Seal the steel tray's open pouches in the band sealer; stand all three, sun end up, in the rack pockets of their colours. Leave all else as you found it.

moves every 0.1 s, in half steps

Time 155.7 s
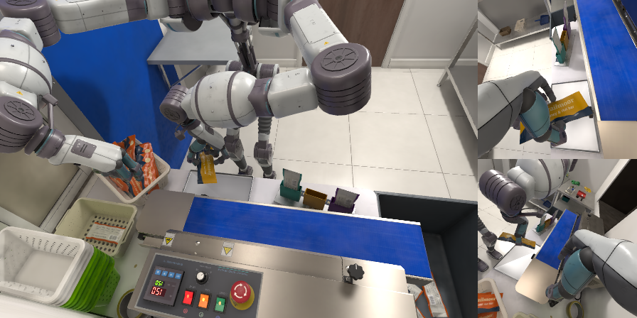C552 R409633341491598516598512484048t521511654i521605655m509554593e344569435 L454680382462591483412459477033t523479642i524408639m509445579e547591364

L584450462513468536500e689496546
L585450464513468536500e680502561
L585448464511466537500e675502576
L587448465511466537500e666506590
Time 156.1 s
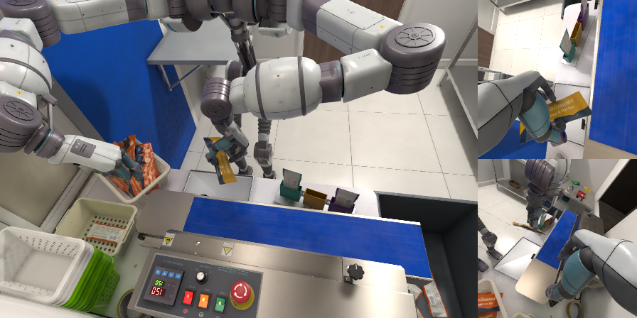C552 R409634341491598516598512484048t521511654i521605655m509554593e344569435 L471669375444580479434441453033t523479642i524408639m509445579e585591377

L587450465512466538500e657508603
L589454469513466540500e647510616
L592462476515466539500e638514626
L597468483513464540500e626510638
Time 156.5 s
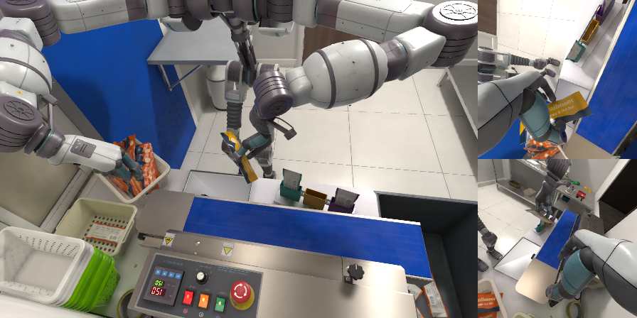C552 R409633341491598516598512484048t521511654i521605655m509554593e344569435 L489659368430564469467432434033t523479642i524408639m509445579e617593401

L599482493515464539500
L600490501515464541500
L604492504514464544500
L610500508516464543500
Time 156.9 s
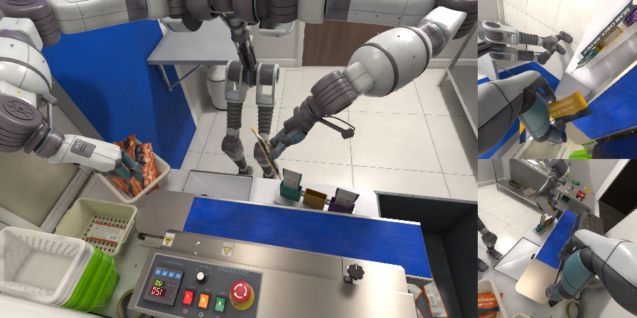C552 R409633341491598516598512484048t521511654i521605655m509554593e344569435 L511656368424546454507436424033t523479642i524408639m509445579e639595434

L615504510517460545500
L625504512519456551500e545498672
L629508513518454553500e533504671
L622518511518452553500e517518649
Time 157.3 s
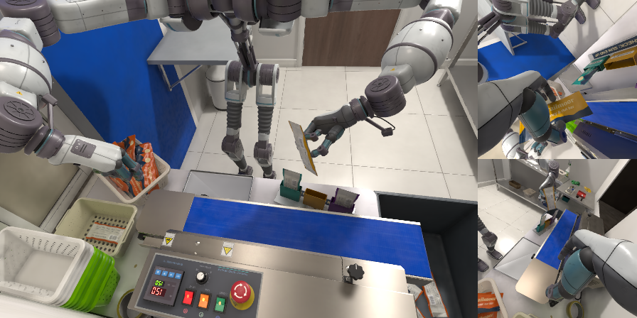C552 R409633341491598516598512484048t521511654i521605655m509554593e344569435 L537656370429526434552457426033t523479642i524408639m509445579e649595470

L600538510516454548500e506534621
L564564508513456540500
L529578503510460528500
L506582498508466518500
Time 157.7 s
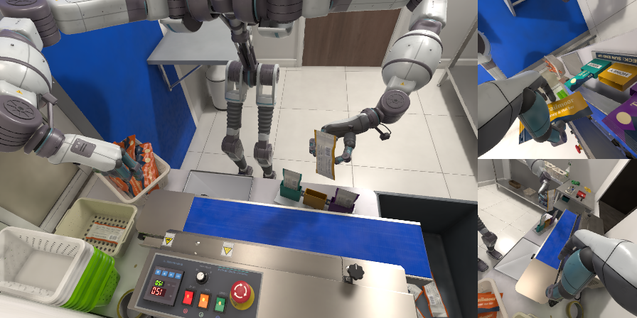C552 R409633341491598515598512484048t521511654i521605655m509554593e344569435 L550669370447516417581481445033t523479642i524408639m509445579e649603489

Re502500499 L497584497507474510500e494554507
L493570494506482504500e493546494
L492552492506490500500e496528484
L495538493e498514479
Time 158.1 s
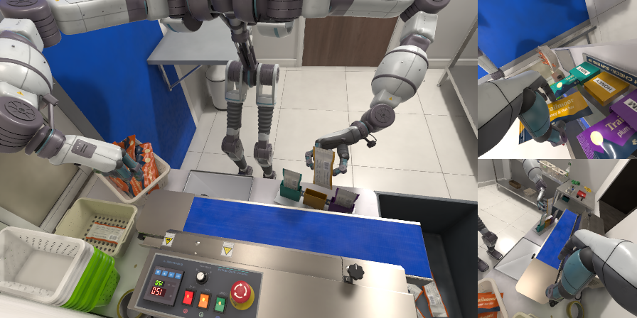C552 R409634342491598516598512484048t521511654i521605655m509554593e344570435 L550683369457518411588486455033t523479642i524408639m509445579e648613489

L495518493502498499500
L497510497
L500502500
hold
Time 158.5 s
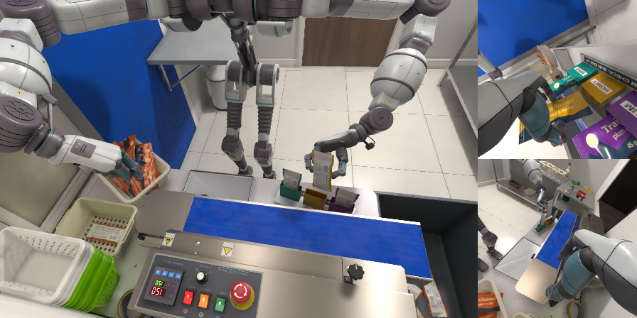C552 R409633341491598516598512484048t521511654i521605655m509554593e344569435 L549685368458518411588486455033t523479642i524408639m509445579e647614488

hold
L495504498501496497500
L491506493501492497500
L485508489500486500500e498512496
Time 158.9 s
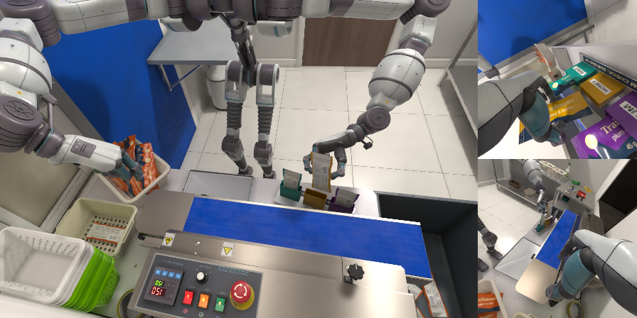C552 R409633341491598516598512484048t521511654i521605655m509554593e344569435 L548686367462519410590485459033t523479642i524408639m509445579e647615487

L485512489500484500500e497512488
L485516495500490500500e503488471
L487518499500496500500e507466454
L486516502500498500500e506462452
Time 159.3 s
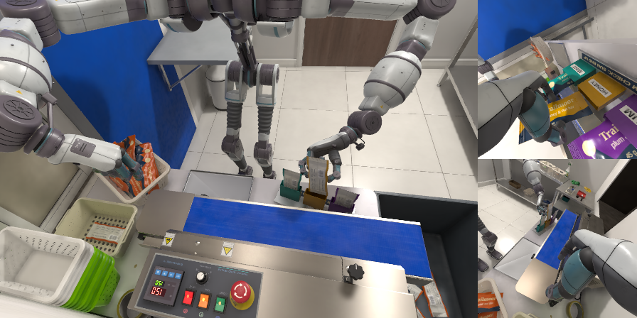C552 R409633341491598515598512484048t521511654i521605655m509554593e344569435 L545689366468519407592485465033t523479642i524408639m509445579e648613481

L489518505e504468457
L487512505e501476461
L488510503503500501500e499484466
L493512499506500504500e499484468
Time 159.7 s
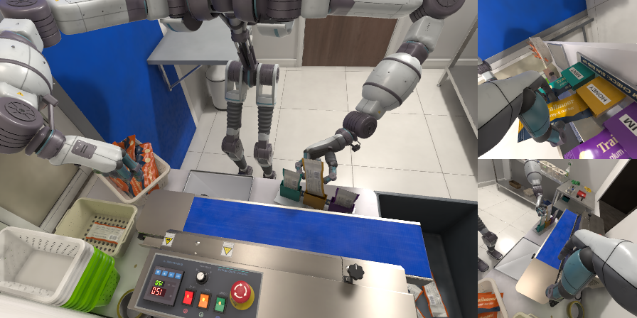C552 R409634341491598516598512484048t521511654i521605655m509554593e344570435 L543692366468520407593486465033t522480642i524408639m509445579e648608473

L502512495508500509500e498482464
L509522492512502512500e498478453
L512528488514502512500e495478448
L512530486513500510500e491482443
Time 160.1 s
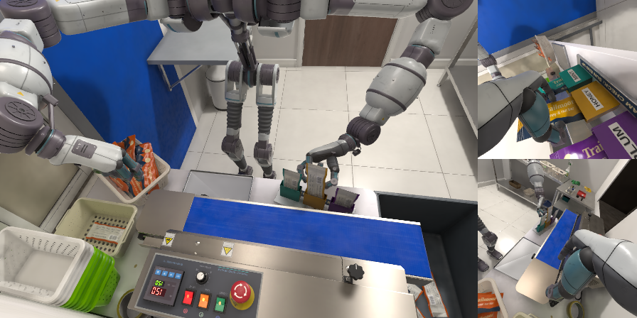C552 R409634341491598516598512484048t521511654i521605655m509554593e344570435 L545697365465525410593497463033t523480642i524408639m509445579e647603464

L512532488510500509500e488486442
L510538493507500506500e488488442
L507536497e487494449
L504526498e491496463
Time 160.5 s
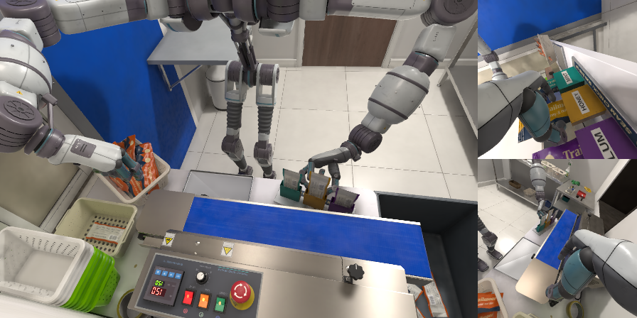C552 R409633341491598516598512484048t521511654i521605655m509554593e344569435 L546704364464528411593502463033t524479642i524408639m509445579e645601452

L502516499
L500508500
L500502500
hold
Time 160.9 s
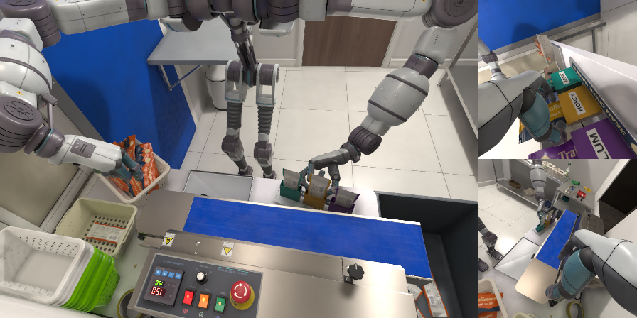C552 R409633341491598516598512484048t521511654i521605655m509554593e344569435 L546706364464528411593501463033t524479642i524408639m509445579e644600449

hold
L501500502t500493498i501506498
L502498506t500498500i500502500
L503498507t500500501i500500501
L504498509t500501502i500499502
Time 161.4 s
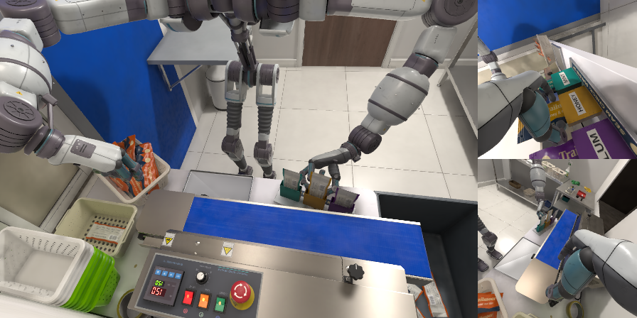C552 R409634341491598516598512484048t521511654i521605655m509554593e344569435 L547706364465528411593501464033t524480642i524407639m509445579e645600450

L504498509t499502503i499499503e503494503
L504498509t499503504i499497505m500500502e502492499
L503498512t498504506i498496508e502492506
L506494519t498505508i498492512m500501506e506492515
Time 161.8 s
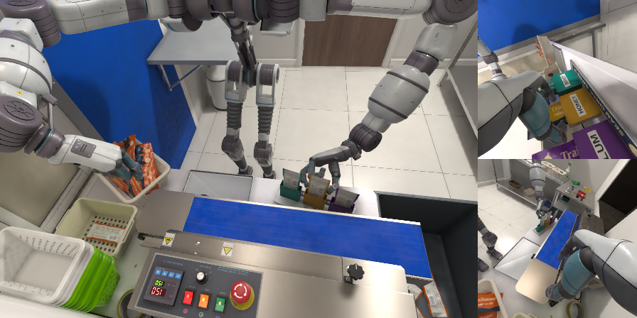C552 R409634341491598516598512484048t521511654i521605655m509554593e344569435 L548705367465528411593501463039t523483647i522404645m509445581e645599451

L514488533t498506506i499493509m500501508e510486533
L519482546t501502503i500495505m500501509e510476544
L521466550t502501501i500498501m500500506e511466552
L518452549t502502500m500500504e511458563
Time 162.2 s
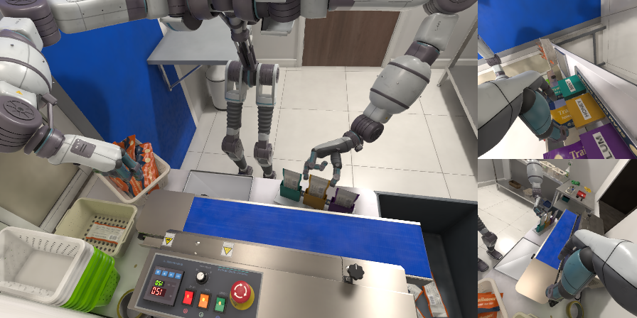C552 R409633341491598516598512484048t521511654i521605655m509554593e344569435 L551701375465528411593501464046t522487653i521396655m509446590e647594460

L518444549e511452571
L518440547t498501500
L519438546t498500500
L519444546
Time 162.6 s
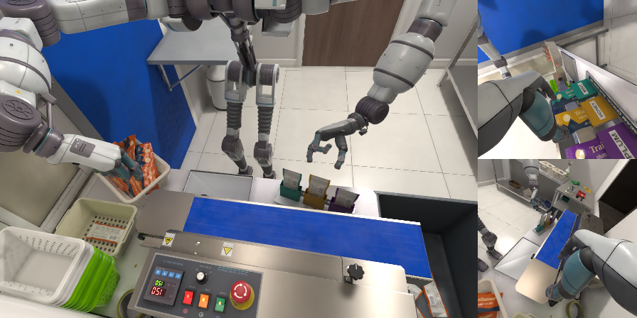C552 R409633341491598516598512484048t521511654i521605655m509554593e344569435 L555689385465528411593501464048t522489653i521395655m509446592e649583476

L516454537m500500501
L510470524
L505486511
L501496502
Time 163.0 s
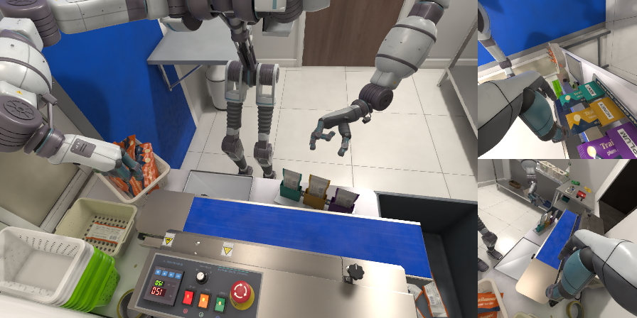C552 R409633342491598516598512484048t521511654i521605655m509554593e344569435 L557681391465528411593501464048t521489653i521395655m509446593e648576484

hold
hold
hold
hold
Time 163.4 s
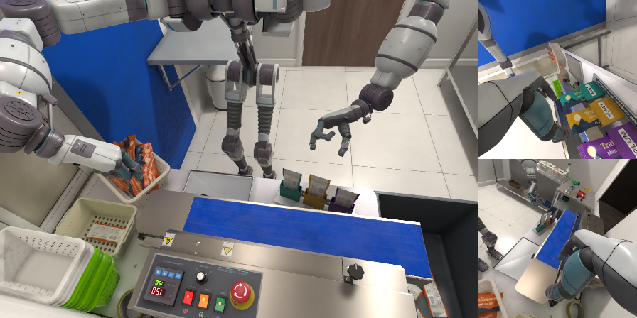C552 R409633341491598516598512484048t521511654i521605655m509554593e344569435 L557681391465528411593501464048t521489653i521395655m509446593e648576484

hold
hold
hold
hold
